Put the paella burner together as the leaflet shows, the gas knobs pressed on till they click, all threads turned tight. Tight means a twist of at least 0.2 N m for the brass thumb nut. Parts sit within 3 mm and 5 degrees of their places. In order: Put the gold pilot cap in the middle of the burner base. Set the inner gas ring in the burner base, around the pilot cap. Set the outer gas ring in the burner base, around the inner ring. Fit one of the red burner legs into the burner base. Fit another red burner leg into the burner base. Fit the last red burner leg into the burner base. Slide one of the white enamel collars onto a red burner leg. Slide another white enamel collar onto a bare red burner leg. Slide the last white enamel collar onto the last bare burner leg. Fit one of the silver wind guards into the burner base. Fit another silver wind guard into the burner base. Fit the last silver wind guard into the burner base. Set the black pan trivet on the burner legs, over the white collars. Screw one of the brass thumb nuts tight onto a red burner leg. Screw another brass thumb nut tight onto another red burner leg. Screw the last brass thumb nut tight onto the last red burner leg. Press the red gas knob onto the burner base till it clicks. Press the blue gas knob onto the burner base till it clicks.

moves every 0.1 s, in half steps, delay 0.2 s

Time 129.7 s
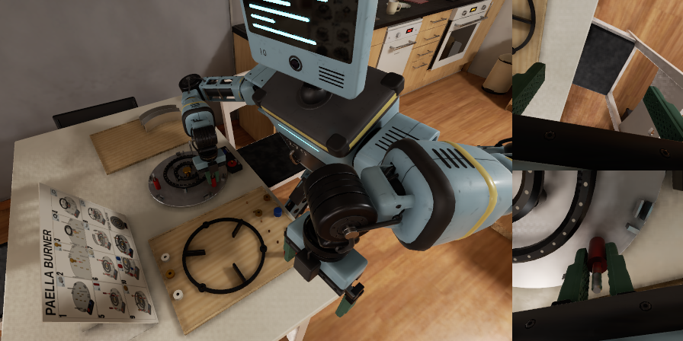C545 R457695436501600500589499546019e436634510 L525619303500600500561500421110e602566316

R500500500
hold
R500500500500500500511
hold
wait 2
R500496500
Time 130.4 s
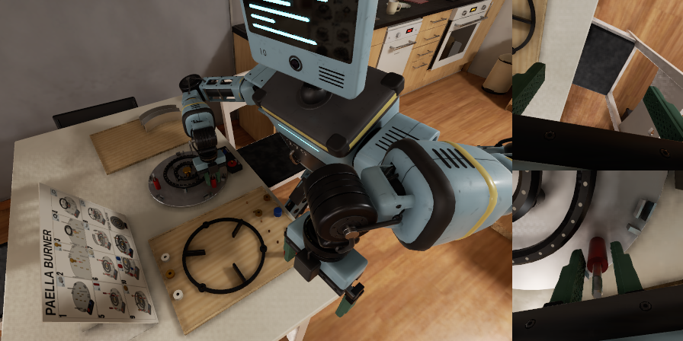C545 R457696436501600500589499546030e436635510 L525619303500600500561500421110e602566316

R500478500
R502458496
R510442479500496500500e487476470
R520436455500490500504
R534456426500484500500
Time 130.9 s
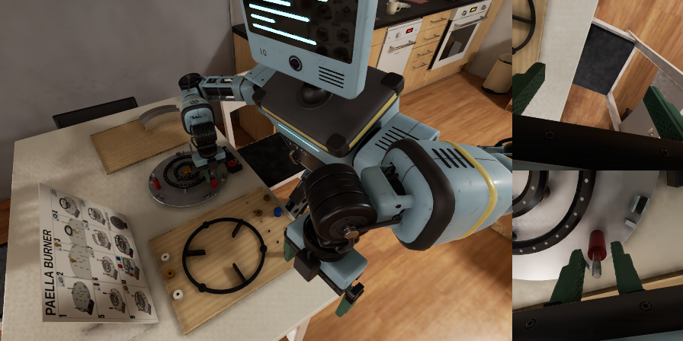C545 R457689435501600500589499546030e436633510 L525618303500600500561500421110e602566316

R546486405502480499504
R553500397502478499500
R560504397500476500500e498512360
R568506402498476501500e510506364
R571506407498478501500
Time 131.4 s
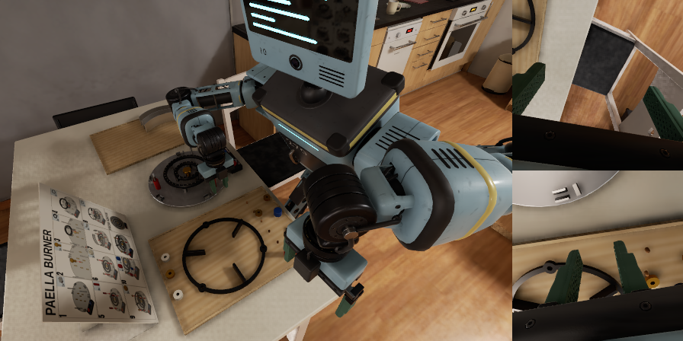C545 R468682412502600501579498561036e429633482 L525619303500600500561500421110e602566316

R574504410498476501500
R579504414500476500500
R585506416500476500500
R589506421497476499500
R592506426497478499500
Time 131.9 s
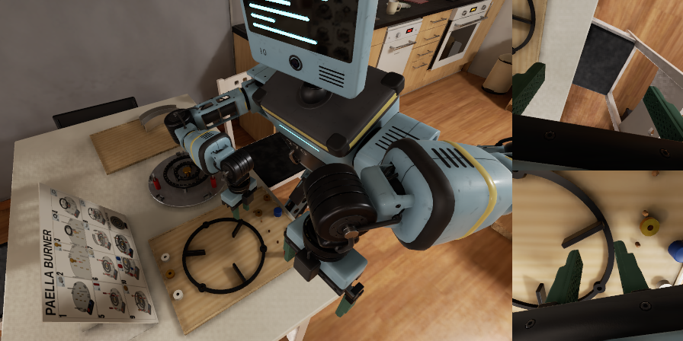C545 R489684386501600501563498578036e436635446 L525618303500600500561500421110e602566316

R594506432500478500500e571496409
R594504439500478500500e575492419
R589504446497480499500
R570504456497484499500
R545502474499490498500
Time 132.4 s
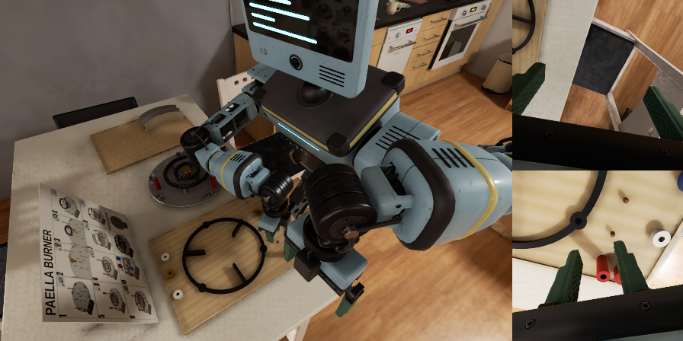C545 R515685367501600502545498589036e455635419 L526618303500600500561500421110e602566316

R521500488
R505500497500498500500
hold
R500500500
R500504500
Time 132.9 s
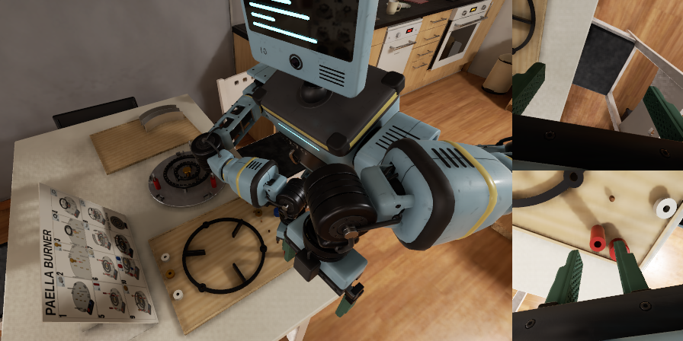C545 R523685361501600501538499592036e465635411 L525619303500600500561500421110e602566316

R500516500
R500528500497500499500
R500536500
R500538500
R500534500
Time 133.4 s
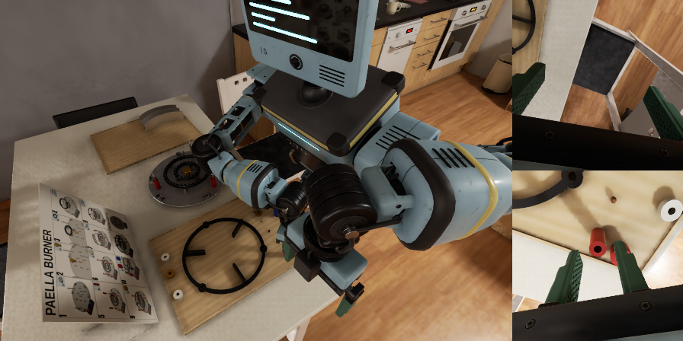C545 R523690361501600500538500592036e465637411 L525619303500600500561500421110e602566316

R500528500
R500516500
R500506500
hold
R500500500500500500464
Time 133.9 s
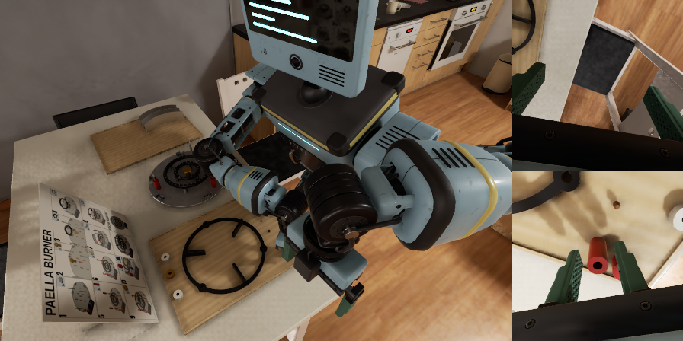C545 R523697361501600500538500592036e465641412 L525619303500600500561500421110e602566316

hold
hold
hold
hold
hold
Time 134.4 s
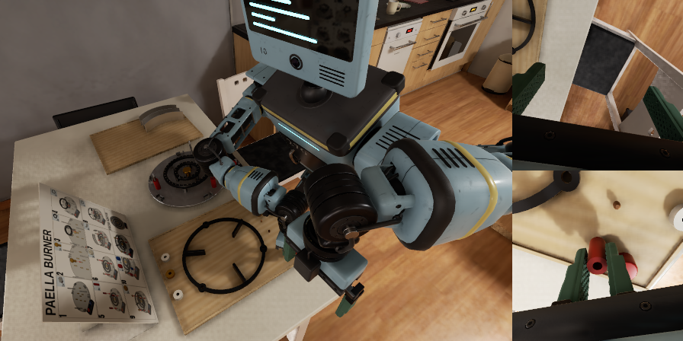C545 R523697361501600500538500592019e466642412 L525619303500600500561500421110e602566316

R498478501
R493458505
R472450522
R446452545e441474538
R424464563e423478561
R410474574e418484579
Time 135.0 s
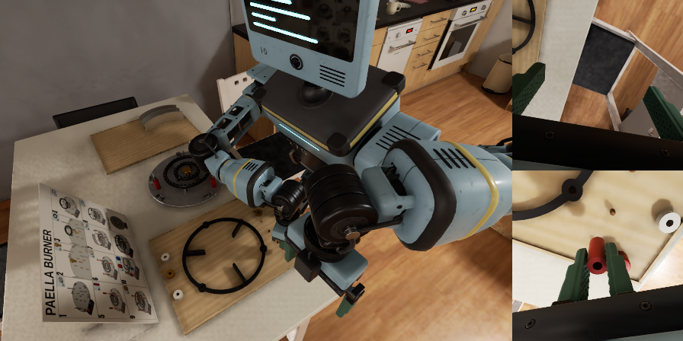C545 R519688365501600500538500592019e462638414 L526619303500600500561501421110e602566316

R407480579e419490593
R408480581e428488599
R410482584e435486606
R413480585
R415480588
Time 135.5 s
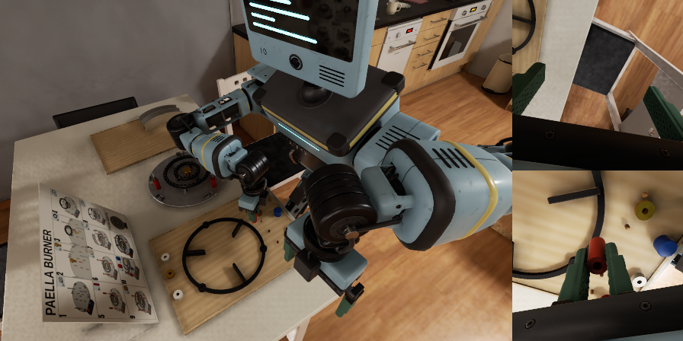C545 R495681386501600499538500592019e441634436 L525618303500600500561501421110e602566316

R416480590
R419482590
R421482594
R423480595e499474639
R424480597e513472642
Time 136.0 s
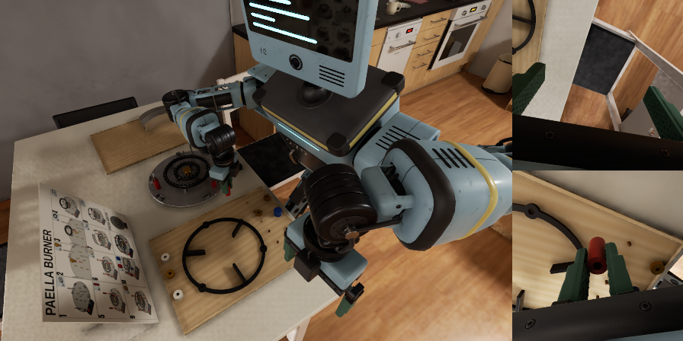C545 R472676411501600499538500592019e429630471 L525619303500600500561501421110e602566316

R426480597e528478641
R429480598e540480635
R430480600e552478632
R433480600e563478622
R437480602
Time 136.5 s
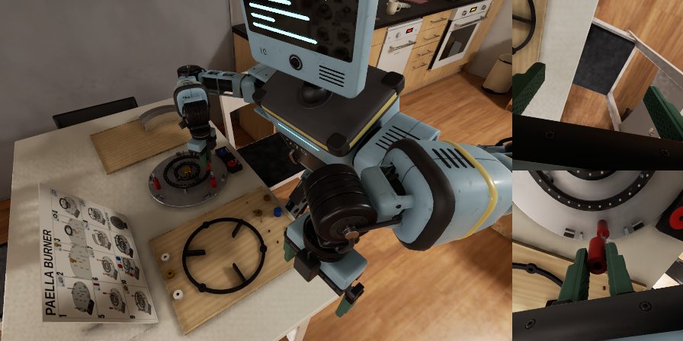C545 R452670439502600499538500592019e435624510 L525619303500600500561501421110e602566316

R439480605
R439480605
R444484605
R449500599
R457518586
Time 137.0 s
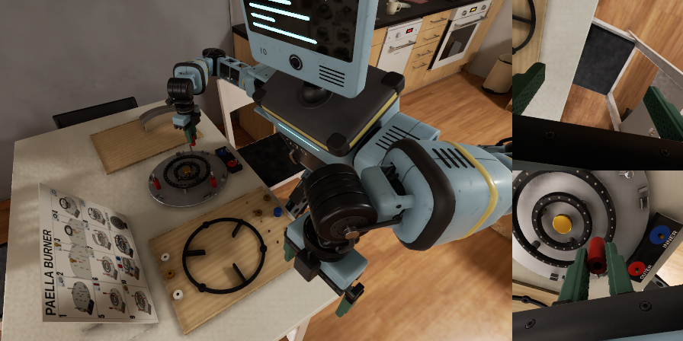C545 R435665468501600499538501592019e455618540 L525619303500600500561501421110e602566316

R473534553e533500523
R488540521
R495526503
R500508500
hold
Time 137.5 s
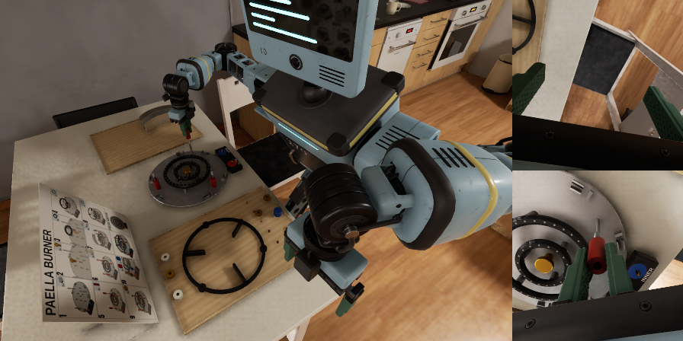C545 R427672484501600499538500592019e468616549 L525618303500600500561500421110e602566316

hold
R500500500
R500504500
R499508498
R499510498
R502510499
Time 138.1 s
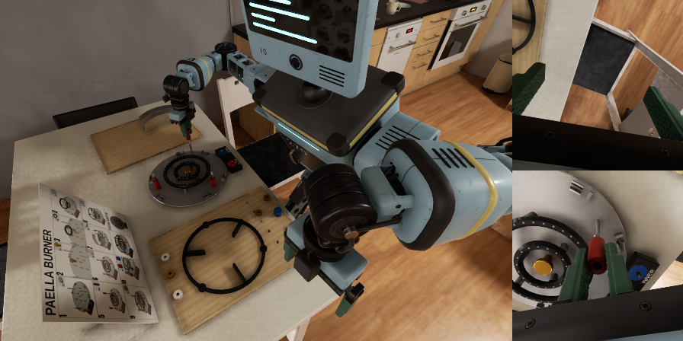C545 R427672484501600499538500592019e468616549 L525619303500600500561500421110e602566316

R502510499
R500510500
R500510500
R500510500
R500512500
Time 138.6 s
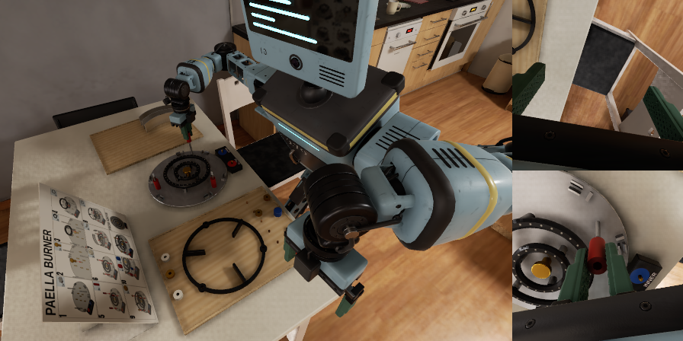C545 R427675484501600499538500592019e468616549 L525619303500600500561500421110e602566316

R500510500
R500510500
R500510500
R500510500
R500510500
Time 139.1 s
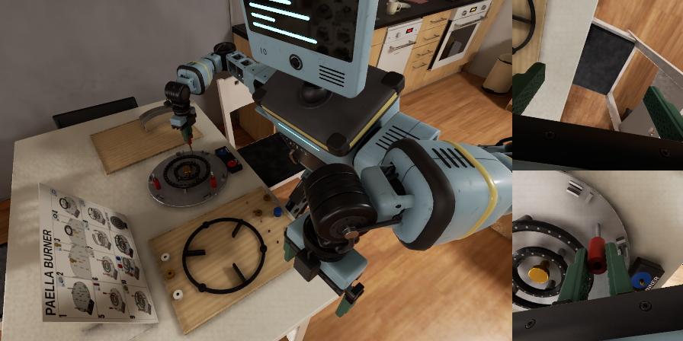C545 R427678484501600499538500592019e468616549 L525619303500600500561500421110e602566316

hold
hold
hold
R500514500
R500532500
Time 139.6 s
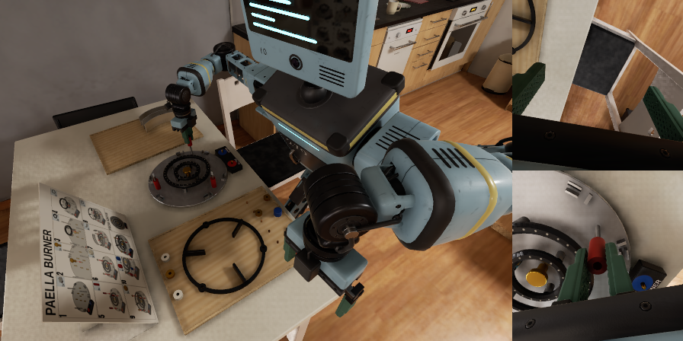C545 R427680484501600499538500592019e467616549 L525619303500600500561500421110e602566316

R500544500
R500546500501500502500
R500544500
R500538500
R500526500
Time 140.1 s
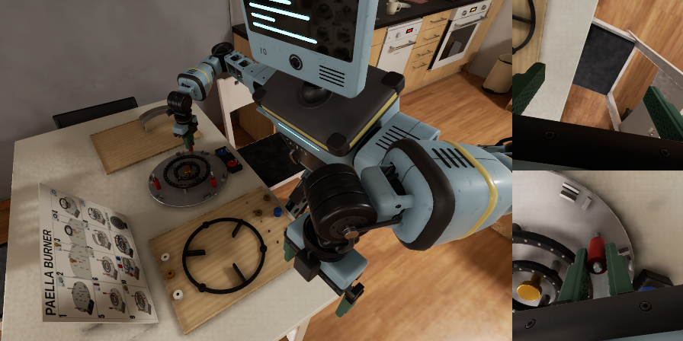C545 R427689484501600500538500592019e466617548 L525619303500600500561500421110e602566316

R500514500
R500506500
hold
hold
R500500500500500500511
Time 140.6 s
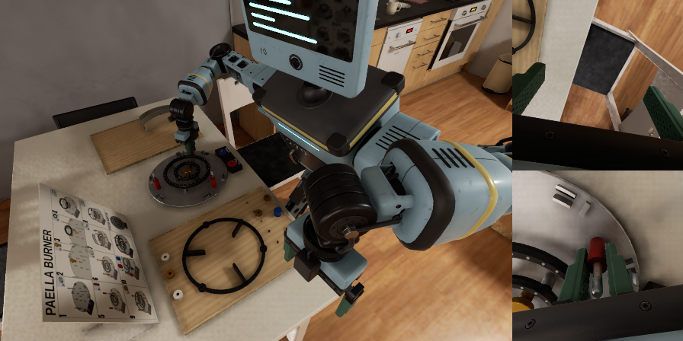C545 R427696484500600500538500592019e464617547 L525619303500600500561500421110e602566316

hold
hold
hold
R500488500
R500468500
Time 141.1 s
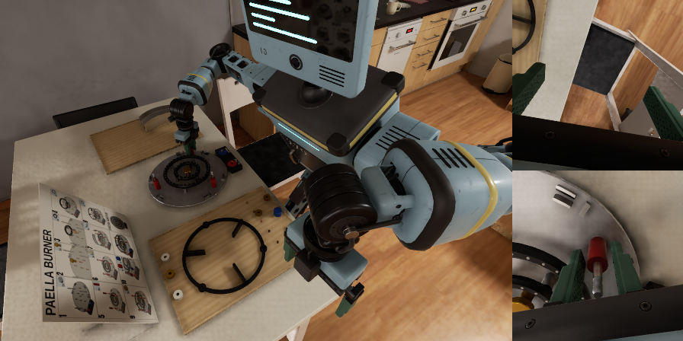C545 R427696484500600500538500592030e464617547 L525619303500600500561500421110e602566316

R500448500
R500428500
R499420488e501506502
R500422468500496500500
R499444440500490500503
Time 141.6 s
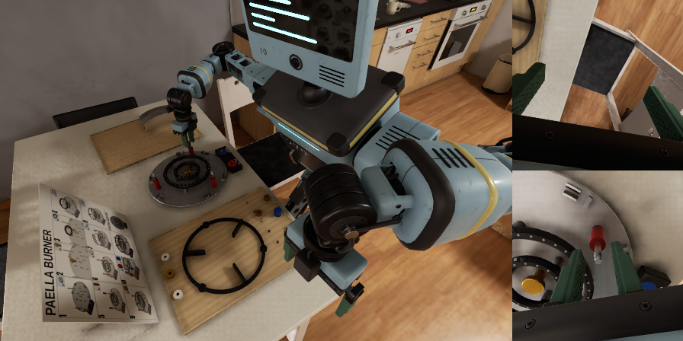C545 R427682484500600500538500592030e467616548 L525618303500600500561500421110e602566316

R500482410502484499500
R501506390502482499500
R499518384500482500500
R499522384500482500500
R502524384500482500500
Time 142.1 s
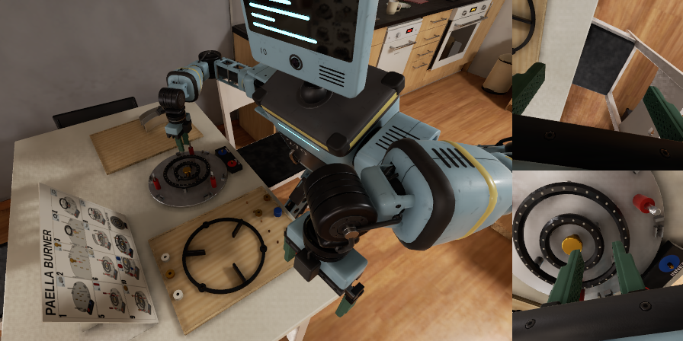C545 R427674461500600500527499596033e452620537 L525619303500600500561500421110e602566316

R502522384500482500503
R501522385498482501500e452514392
R501522385497480499500e462514393
R501520385498480501500e471518388
R501522385500482500500e480518387
